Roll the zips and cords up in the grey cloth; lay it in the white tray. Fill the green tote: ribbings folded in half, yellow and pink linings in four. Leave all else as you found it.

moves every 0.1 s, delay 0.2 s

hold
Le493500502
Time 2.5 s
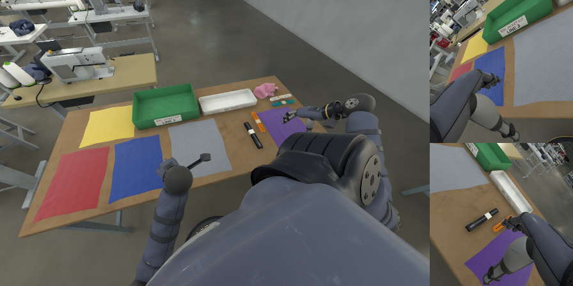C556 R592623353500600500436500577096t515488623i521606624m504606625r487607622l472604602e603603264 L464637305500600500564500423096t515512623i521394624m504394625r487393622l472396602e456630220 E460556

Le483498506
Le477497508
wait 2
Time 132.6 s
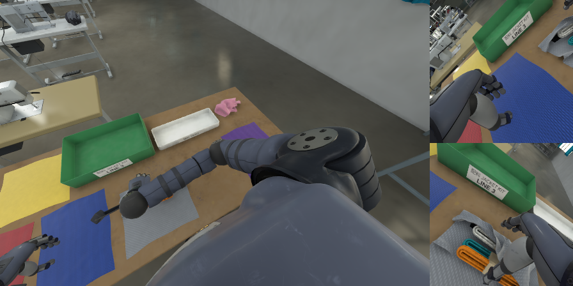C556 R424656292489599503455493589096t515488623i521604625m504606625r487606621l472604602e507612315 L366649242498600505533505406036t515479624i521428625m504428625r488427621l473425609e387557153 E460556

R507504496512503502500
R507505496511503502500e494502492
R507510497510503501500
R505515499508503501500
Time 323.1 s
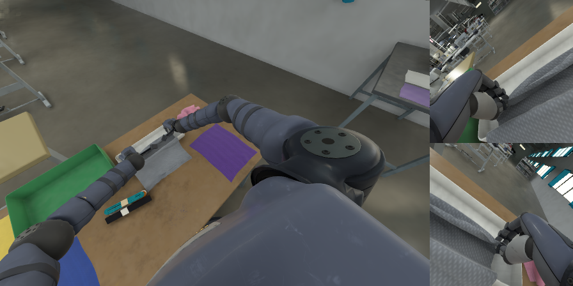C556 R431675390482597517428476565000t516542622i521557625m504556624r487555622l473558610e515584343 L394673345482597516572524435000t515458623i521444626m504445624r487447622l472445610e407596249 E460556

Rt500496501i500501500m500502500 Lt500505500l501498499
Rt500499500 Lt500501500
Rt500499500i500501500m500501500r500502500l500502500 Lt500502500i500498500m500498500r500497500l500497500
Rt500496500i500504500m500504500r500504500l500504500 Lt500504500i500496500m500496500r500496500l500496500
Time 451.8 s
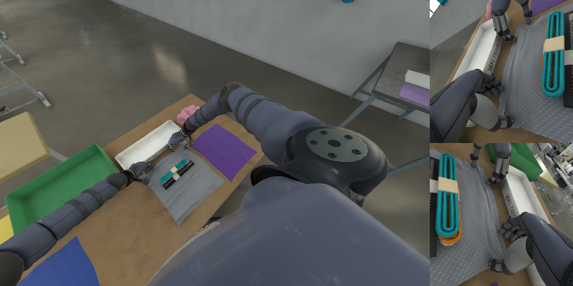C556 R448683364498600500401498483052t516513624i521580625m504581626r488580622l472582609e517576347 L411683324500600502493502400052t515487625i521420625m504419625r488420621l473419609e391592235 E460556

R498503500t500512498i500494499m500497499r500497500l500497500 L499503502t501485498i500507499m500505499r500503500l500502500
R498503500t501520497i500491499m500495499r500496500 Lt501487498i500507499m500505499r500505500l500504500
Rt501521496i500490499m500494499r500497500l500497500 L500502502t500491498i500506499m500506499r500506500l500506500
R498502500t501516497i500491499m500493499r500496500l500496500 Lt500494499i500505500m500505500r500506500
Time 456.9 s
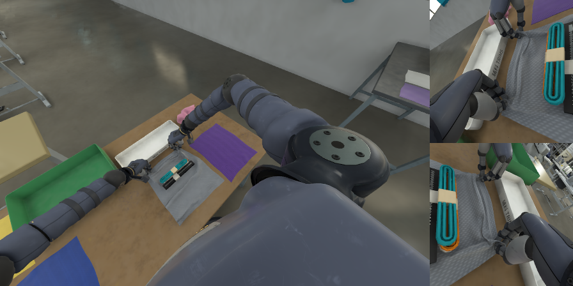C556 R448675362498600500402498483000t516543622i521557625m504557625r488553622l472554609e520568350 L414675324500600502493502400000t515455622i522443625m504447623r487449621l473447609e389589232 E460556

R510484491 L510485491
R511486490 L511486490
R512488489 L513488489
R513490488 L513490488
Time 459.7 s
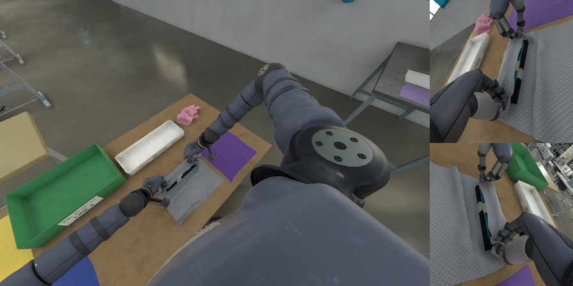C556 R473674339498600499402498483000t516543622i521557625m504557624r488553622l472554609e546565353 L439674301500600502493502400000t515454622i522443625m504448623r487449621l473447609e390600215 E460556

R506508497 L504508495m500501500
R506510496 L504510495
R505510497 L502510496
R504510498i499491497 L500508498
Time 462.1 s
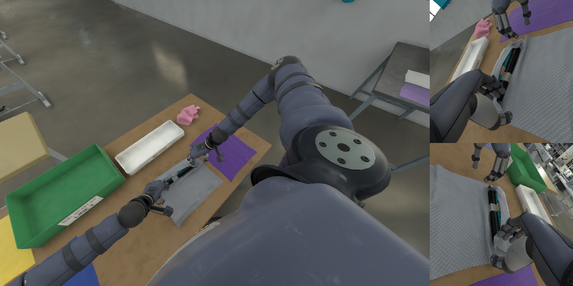C556 R481668335498600500402498483038t514520624i521573625m504574625r488574622l473576609e554559354 L443668294500600502493502400037t515479624i521427626m504427626r487426621l473425609e388599211 E460556

R500500500
Lt500501500i500499500m500499500r500499500l500499500
R502499498500498500500 L502499498500502500500
R503499496500496500500t501498500i500501500m500501500r500502500l500502500 L503498496500504500500t500502500i500498500m500498500r500498500l500498500
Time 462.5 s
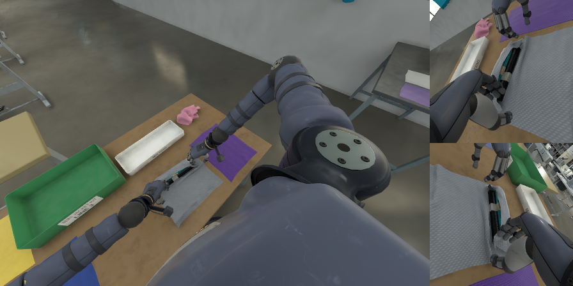C556 R481668335498600499402498483038t514520624i521573625m504574625r488574622l473576609e555559353 L444668294500600502493502400038t515479624i521427626m504427626r487426621l473424609e389599210 E460556

R504498494500494500500 L505498493500506500500
R507498491500492500500t500497500i500503500m500503500r500503500l500503500 L508499491500508500500t500503500i500498500m500497500r501498500l500497500
R510498487500490500500t500498500 L511499489500511500500l500498500
R512498484500488500500t500497500i500503500m500503500r500503500l500503500 L513498486500513500500t500503500i500497500m500497500r500497500l500497500
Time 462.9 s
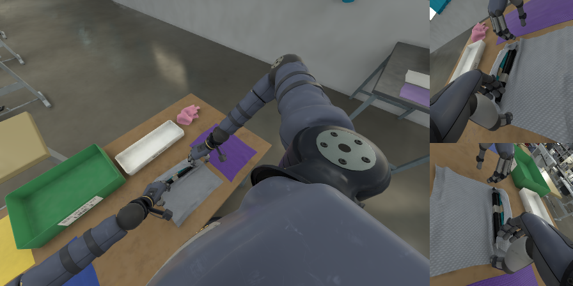C556 R484667332498600499404498472042t515518624i521575625m504575625r488576622l473578609e555558353 L447667290500600502482502402043t515482624i521424626m504424626r487424621l473422609e388598210 E460556

R513499482500487500500l500502500 L514498484500514500500
R514499480500487500500t500498500i500502500m500502500r500502500l500502500 L515499484500514500500t500502500l500498500e494491502
R514500480500488500500 L516500484500513499500
R514501480500489500500t500499500 L515501484500512499500
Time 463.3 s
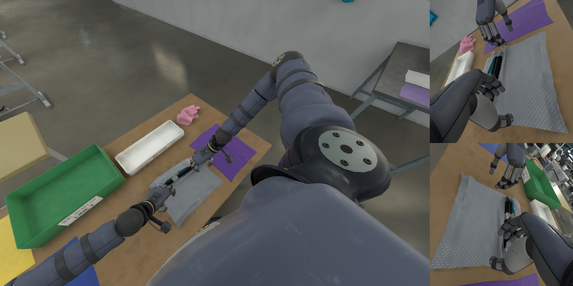C556 R489667324498600499411498455047t515516624i521578625m504578625r488579622l473581609e555556354 L453667284500600502463502407047t514484624i521422626m504422626r487422621l473419609e385594210 E460556

R516502478500489500500t500499500i500501500 L516502483500512500500i500499500m500499500r500499500
R519503475500488500500 L519503481500513500500
R519506475500487499500t500499500m500501500r500501500l500501500e508508498 L520505482499513500500t501501500l500499500
R515509479500488499500e503511498 L517508484499512500500
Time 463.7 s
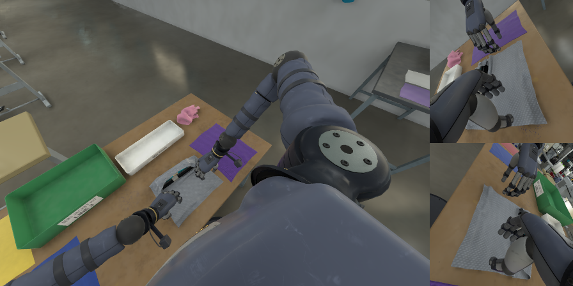C556 R496668314497600499420497441049t515515624i521579625m504579625r488579622l473581609e557557353 L460668276501600502446503416049t514485624i521421626m504421626r487421621l473419609e385593210 E460556

R510513485500490499500e501514498 L511512489500509500500
R505517492500494499500 L506517494500506500500
R502517498500497500500 L503518497500503500500
R500513500 L501514499
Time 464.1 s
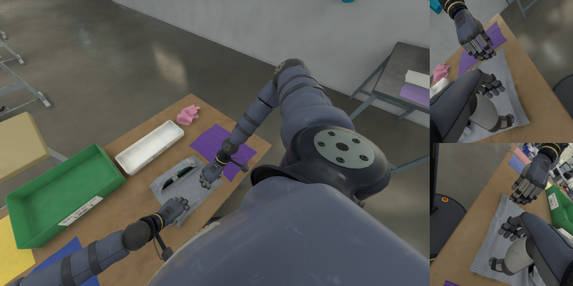C556 R500674309499600498427498432049t515515624i521579625m504579625r488580622l473582609e558562352 L464674272501600502436502423049t515485624i521421626m504421626r487421621l473418609e386595212 E460556

R500508500 L501508500500501500500
L500504500
R500501500
hold
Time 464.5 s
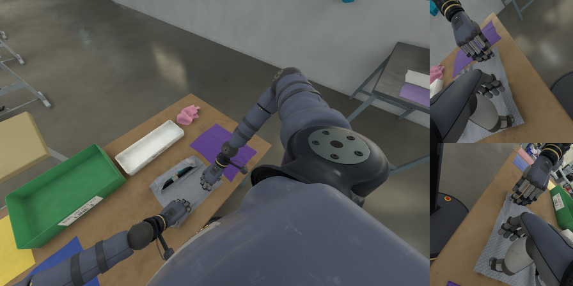C556 R500677309498600498428498431049t515515624i521579625m504579625r488580622l473582609e558567351 L464677272501600502435502424049t515485624i521421626m504421626r487421621l473418609e387596213 E460556

hold
R502503500t500499500i500501500 L502503500t500501500i500499500m500499500r500499500
R504507501m500501500r500501500l500501500 L503508501l500499500
R504511501 L503512501
R503513500t500499500 L502514501i500499500r500499500
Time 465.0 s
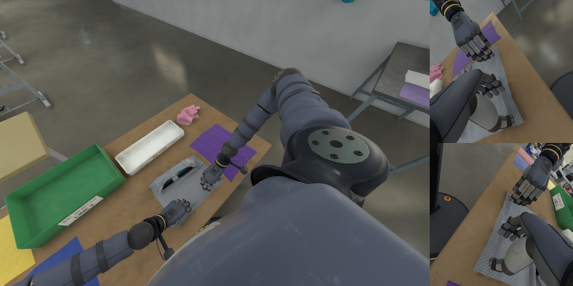C556 R500678309498600498428498431050t515514624i521579625m504579625r488580622l473582609e559568351 L465678272501600502435502424050t515486624i521421626m504421626r487420621l473418609e388597213 E460556

R501512500 L501512500
R500509500500499500500 L500509499
R500505500
hold
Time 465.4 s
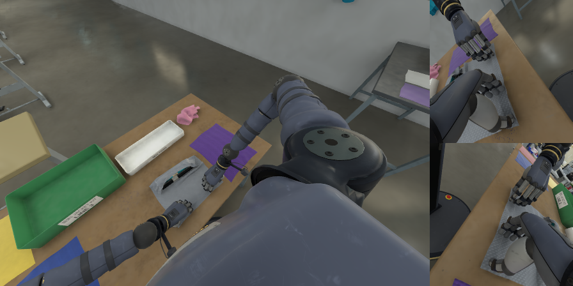C556 R501683309498600498428498431051t515514624i521580625m504580625r487581622l473583609e560573349 L466683272501600502435502424051t515486624i521420626m504420626r487419621l473417609e390600213 E460556

hold
hold
hold
Lt500501501
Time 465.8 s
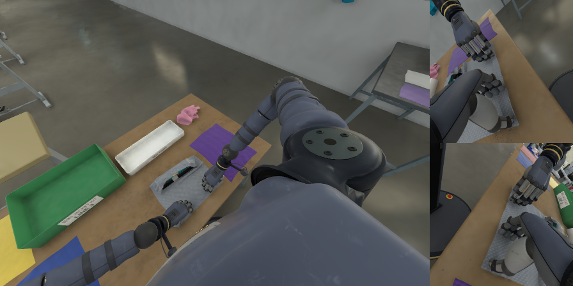C556 R501683309499600499428498431052t515513624i521580625m504580625r487581622l473583609e560572350 L466683273501600502435502424051t515486624i521420626m504420626r487419621l473417609e390600213 E460556

R500501500t501500501
Rr500498500l500497500 L499502500t500499500i500501500m500501499r500503500l500504500
Rt501505500i500498500m500499500r500494500l500494500 L500502500t500495499i500503499m500502499r500507500l500507500
R499501499t501511499i500495500m500497500 L500502501t501490498i500506499m500503499
Rt501518497i500491499m500495499 Lt501483497i500508499m500505499
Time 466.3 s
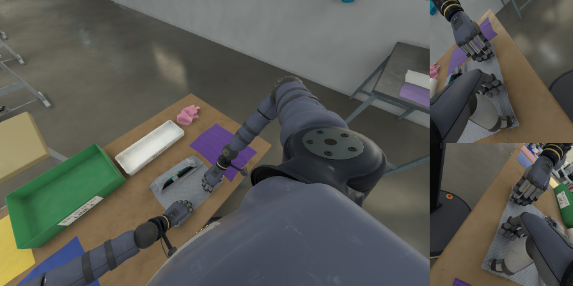C556 R501683309499600499428498431051t515514625i521579625m504580625r487579622l473580609e560572350 L466683273501600501435501424050t515486624i521421625m504421625r487422621l473421609e390600213 E460556

R499501498t501520496i500490499m500494499r500497500l500497500 L500501501t502480497i500509499m500506499r500502500l500502500
R499501498t501516497i500490499m500493499r500496500l500495500 L501501501t501484497i500509499m500506499r500503500l500503500
Ri500493499m500493499r500494500l500494500 L501501501t501490498i500508499m500506500r500505500l499505500
R499501499t500503500m500494500r500494500l500494500 L501501501t500496500m500505500r500506500l499506500
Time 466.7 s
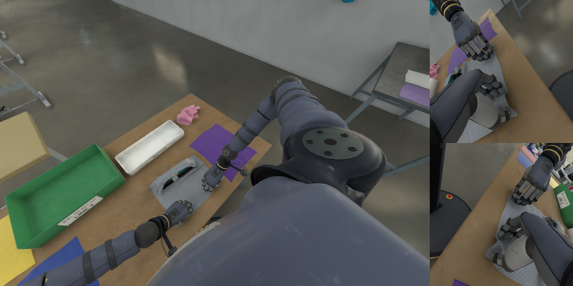C556 R501684308499600498428498431023t516534621i521569624m504574624r488573622l473575609e559573349 L466684273501600502435502424023t516466621i521430624m504427624r487427621l473425609e390600213 E460556

R499502499t499499501i500498500r500494500l500494500 L501502501t499501501r500506500l500506500
R498503499t499496502i500500501r500495500l500495500 Lt499504502i500501501m500503501r500505500l500505500
R499504499t499496502m500499501r500496500 L500502501r500504500l500504500
Rm500499501r500497500l500497500 L501502501t500504502r500503500l500503500
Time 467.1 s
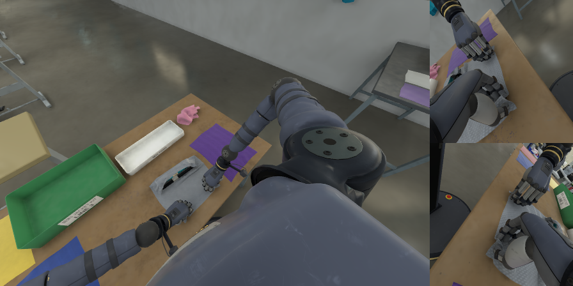C556 R500684308498600498428497431014t516536622i521563623m504567624r488566622l473568609e559573349 L466684274501600502435502424015t516464621i521436624m504432624r487434621l473432609e391601214 E460556

R499503499t499498501i500501501m500499501r500498500 Lt500500501i500500501m500502500r500503500l500503500
Rt499500500i500499500m500498500r500498500l500498500 L500503501m500502500r500503500l500503500
R499503499t500502500i500498500r500498500l500498500 L500503501t500498500i500501500m500502500
Rt500508498i500496499m500497499 L500503501t500494499i500503500m500503500r500502500l500502500
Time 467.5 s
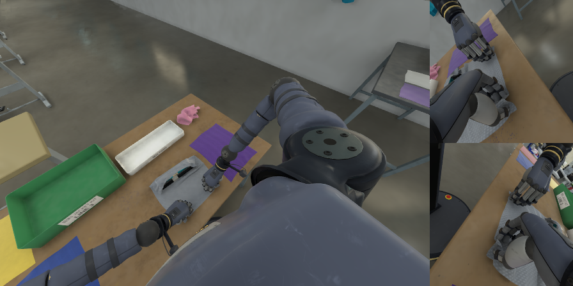C556 R500684308498600498428498431015t516534622i521563624m504565624r488563622l473565609e558573350 L467684274501600502435502424015t516466623i521437625m504435624r487438621l472436609e391601214 E460556

R499502500t501510497i500495499m500497499 L501502501i500503499r500502500l500502500
R499502500t501510497i500495499m500497500r500498500l500498500 Lt500495499m500503500
R500503500t500505499 L500502501i500502500r500503500l500503500
Rt500501500r500498500l500498500 Lt500502500i500500501
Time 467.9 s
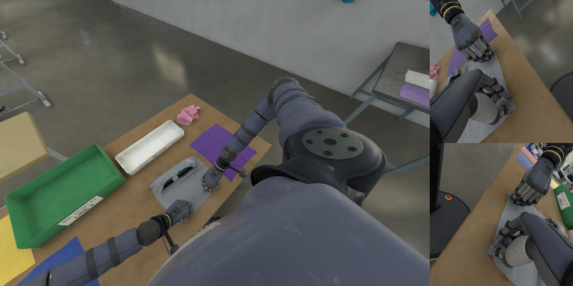C556 R499684307498600498428497431002t516543620i521558623m504562623r488561622l473563609e557573350 L467684274501600502435502424007t516461622i521440624m504438624r487440621l473438609e391601215 E460556

Rt500499501i500500501m500499501r500498500l499498500 L499502500t500504501i500499501
Rt500496502i500501501 Lr500501500l500501500
Rt499495502i500502501m500500501r500498500l500498500 L499503500t500504502i500498501
Rt499495502r500498500l500498500
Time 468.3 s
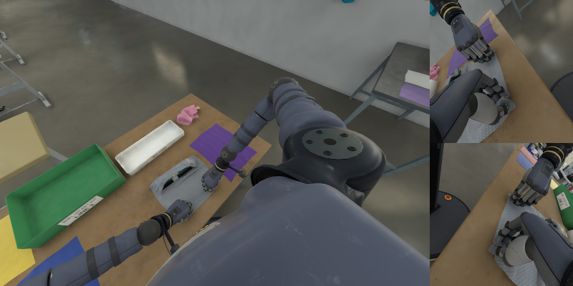C556 R499684307498600498428497431003t516541622i521557623m504561624r488558622l472560609e557574350 L468684275501600502435502424008t516463623i521441624m504439624r487443621l473441609e391601215 E460556

Rt499494502i500503502 Lt500504502i500497501
Li500498501m500500501r500501500l500501500
R501504501t499494502
Rr500499500l500499500 Lr500502500l500502500
Li500499500m500501500
R501504501t500496502m500500501 Lt500501500i501500500
R501502501t500501500i500501500m500498500 L499502499t500498500i500502500m500502500
R501500501t501504499i500498500m500497500 L499500499t500496499i500503499m500502499
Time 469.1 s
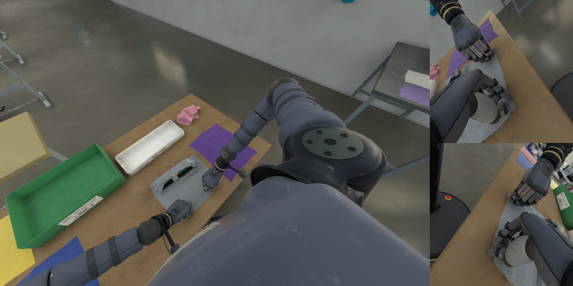C556 R499684307498600498428497431005t515539622i521557624m504561624r488556622l472558609e557573350 L467683275501600502435502424008t516463623i521440625m504440625r487445621l473443609e391601215 E460556

Rt501511496i500494498m500495499r500499500l500499500 L499499499t501490497i499506498m500504499
L499499500t501488496i500507498m500505499r500501500l500501500
Rt501508497r500498500l500498500 Lt501492497i500505499m500503499
Rt500505499 Lr500502500l500502500
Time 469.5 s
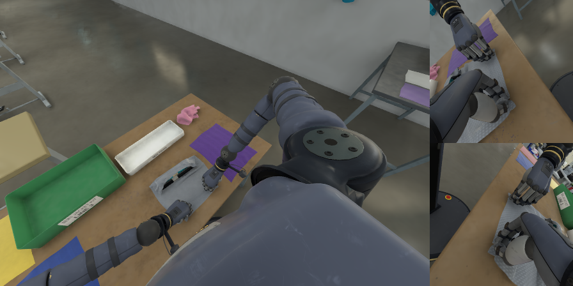C556 R499683307498600498428498431000t516543622i521556624m504557624r488555622l473557609e557573350 L467683274501600502435502424000t516457622i521443624m504444624r487445621l473443609e391601214 E460556

Rt501507497 Li499506498m500502499
R500499500t501510496i499493498m500498499r500499500 Lt501492497
Rt501511496i499492498m500497499l500499500 L500499500t501490496i499507497
Rt501511496i499491497 Lt501488495i500508497m501502499
Rt501512495m500497499r500499500 Li500509497
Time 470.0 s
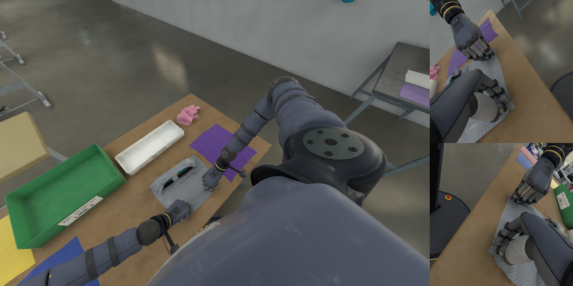C556 R499683307498600498428498431000t516543622i521557625m504556624r488554622l473556609e557573350 L467683274501600502435502424000t516457622i520443625m504445624r487447621l473445609e391601215 E460556

Ri500490496m500496499l500499500
Rr500499500
Lr500501500l500501500
Rt501513495r500499500l500499500 Lm500503499
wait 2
Lt501488495
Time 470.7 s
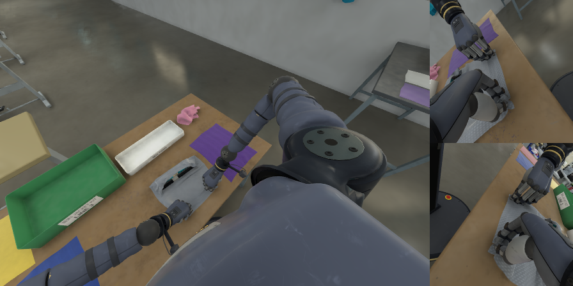C556 R499683307498600498428498431000t516544622i521557625m504555624r488552622l473554609e557573350 L467683274501600502435502424000t516457622i521443625m505446624r487448621l473446609e391601215 E460556

Ri499489496
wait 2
R501497500 L502498498
R502493500 L504495496
R502489500 L504491496
R501486500 L503487497
R499482501 L501483499
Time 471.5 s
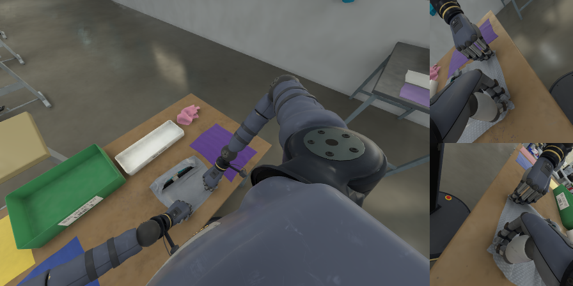C556 R500681307498600498428498431000t516544622i521557625m504555624r488552622l473554609e557570351 L468681273501600502435502424000t516457622i521443625m505446624r487448621l473446609e391601214 E460556

R497479503 L498479502
R494477505 L494476505
R493475506 L492475506
R492475507e501480502 L491475508
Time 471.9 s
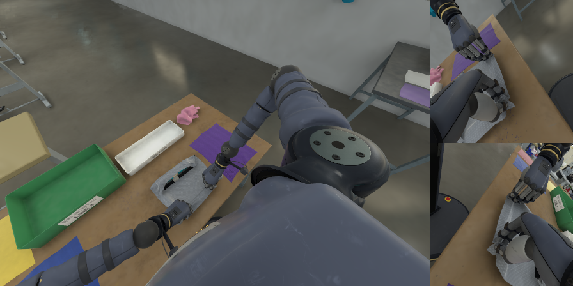C556 R499672308498600498428498431000t516544622i521557625m504555624r488552622l473554609e556562353 L468672274501600502436502424000t516457622i521443625m505446624r487448621l473446609e388597214 E460556

R491476508e505482501 L490475509
R489476510e507485500 L489476511
R489477510e508489499 L487478512
R487479512e507492499 L486479513
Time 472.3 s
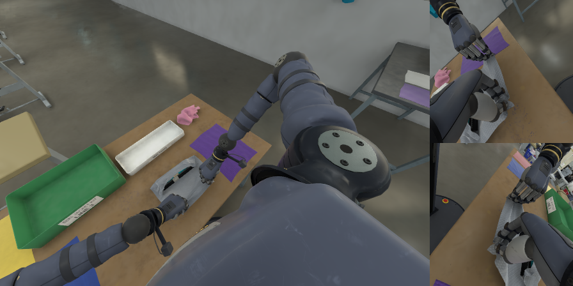C556 R495663311498600498428498431000t516544622i521557625m504555624r488552622l473554609e558554353 L464663277501600502435502424000t516457622i521443625m505446624r487448621l473446609e383589217 E460556

R486480513e507495499 L485480513e490475509
R484481514e507500498 L484481514
R484483514e505500499 L483482515
R483485515e503504499 L483485515
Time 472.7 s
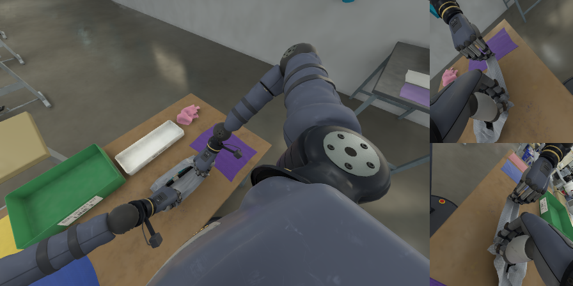C556 R490653317498600498428498431000t516544622i521557625m504555624r488552622l473554609e561551353 L458654283501600502435502424000t516457622i521443625m505446624r487448621l473446609e379578220 E460556

R482486516e499504500 L482486516
R481489517e496504501 L481487517
R480491517e491503502 L480490518
R480492518e487499503 L480491518
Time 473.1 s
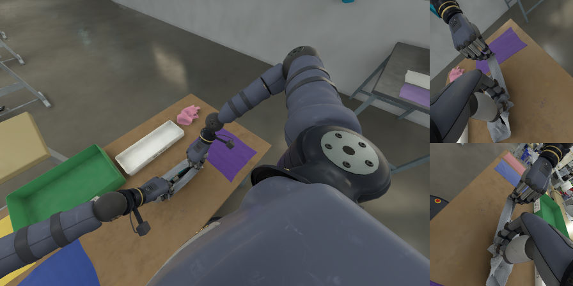C556 R481647324498600498428498431000t516544622i521557625m504555624r488552622l473553609e561553353 L449647290501600502436502424000t516457622i521443625m505446624r487448621l473446609e377568223 E460556

R480494518e486500503 L480493518
R480495518 L480494518
R480496518m500496498 L479495519
R480498518 L479498519
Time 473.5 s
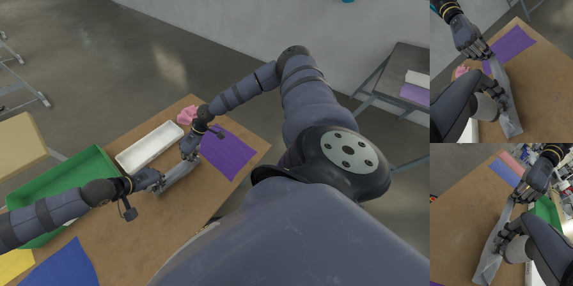C556 R474644331498600498428498431000t516544622i521557625m504555624r488552622l473554609e555554354 L442644297501600502435502424000t516457622i521443625m505446624r487448621l473446609e376560227 E460556

R479500518 L479500519
R479503518 L479502519
R479505518 L479504518
R480505518 L479506518
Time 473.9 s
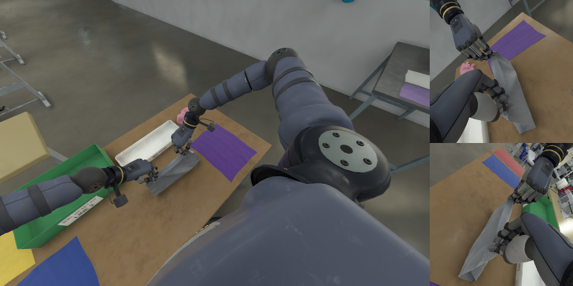C556 R464644340499600498428498431000t516544622i521557625m504554624r488552622l473553609e547556354 L432643307501600502436502424000t516457622i521443625m505446624r487448621l473446609e377556230 E460556

R481507518 L479507517
R482508516 L481509516e504514505
R484510514501500500500 L483510515e504514504
R486510513 L486510513e504513504
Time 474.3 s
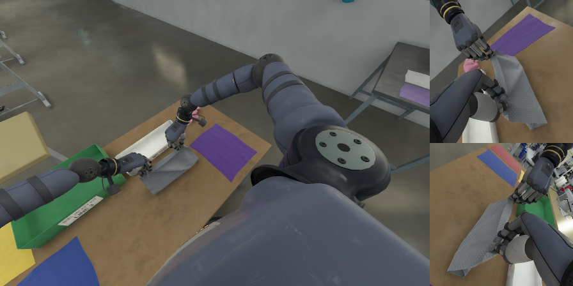C556 R456647347499600498428498431000t516544622i521557625m504554624r488552622l473553609e538560354 L423647314501600501435502424000t516457622i521443625m505446624r487448621l473446609e379562232 E460556

R488511511 L488510510e505514506
R490509508 L490509509e504510503
R493508506 L492508507e504509504
R495506505 L495507504e503507503
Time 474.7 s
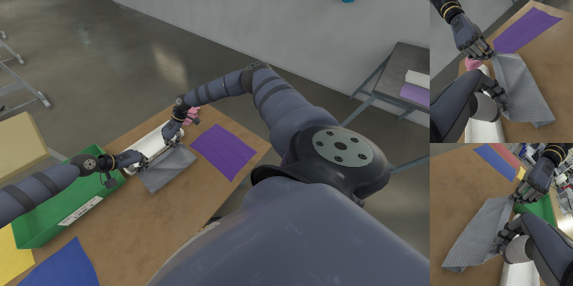C556 R451651352499600499428498431000t516544622i521557625m504554624r488552622l473554609e532565353 L418650319501600501435502424000t516457622i521443625m505446624r487448621l473446609e380567234 E460556

R497504504 L497504504e502504502
R498502501 L498502502e501502501
Le500501500
hold
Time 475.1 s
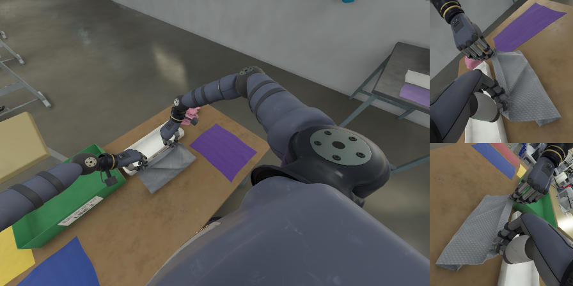C556 R449653354499600499428498431000t516544622i521557625m504554624r488552622l473553609e529567352 L416653321501600502435502424000t516457622i521443625m505446624r487448621l473446609e381569235 E460556

hold
hold
R499502501 L499502501
R497505503 L497504503
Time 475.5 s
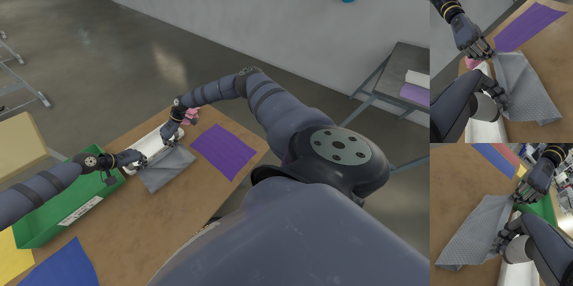C556 R449653354498600499428498431000t516544622i521557625m504554624r488552622l473553609e529566352 L416653321501600502435502424000t516457622i521443625m505446624r487448621l473446609e381569235 E460556

R495508504 L495507505
R494510505 L493509506
R493513505 L492513507
R494516506 L492516507
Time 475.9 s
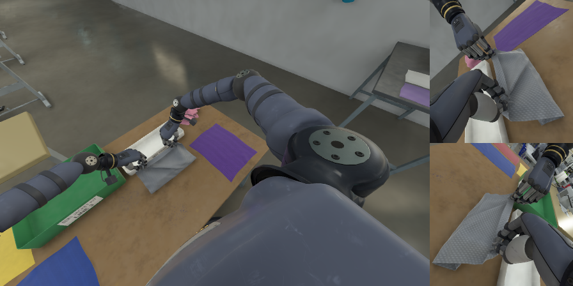C556 R447656355498600499428498431000t516544622i521557625m504554624r488552622l473553609e526569351 L414655323501600502435502424000t516457622i521443625m505446624r487448621l473446609e383572236 E460556

R493518506 L492518507
R494519506 L493519506
R495519505 L494519505
R496519503 L496520504e511513507
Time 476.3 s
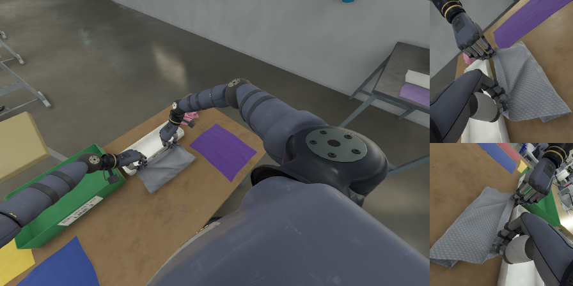C556 R444664358499600499428498431000t516544622i521557625m504554624r488552622l473553609e520576348 L411663325501600502436502424000t516457622i521443625m505446624r487448621l473446609e387579238 E460556

R498519501 L497520502e510511507
R500520500 L500520500
R502520499 L502521498
R503519497 L503520498
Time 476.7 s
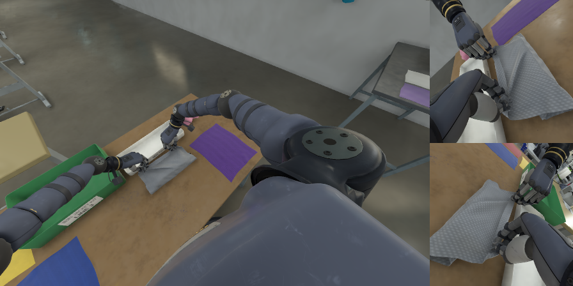C556 R443672359499600499428498431000t516544622i521557625m504554624r488552622l473553609e514583343 L410672326501600501435502424000t516457622i521443625m505446624r487448621l473446609e391585241 E460556

R505516496 L504517496
R506514495 L506515495
R506512495 L506512495
R505510495 L505510495
